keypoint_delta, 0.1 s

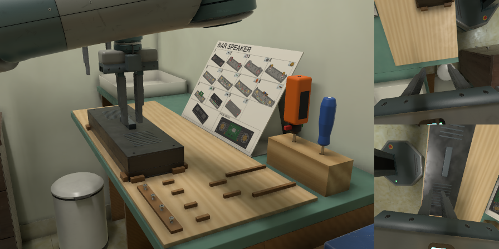R -136 249 818, 0 100 1, 89 0 45, 25. L -337 215 1333, 0 100 0, -90 0 -44, 70. Base. Camera 1167, 0 31 95, 100 1 0

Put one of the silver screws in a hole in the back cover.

R518500435499499498499499498 L500500500500500500500500500 B500500500
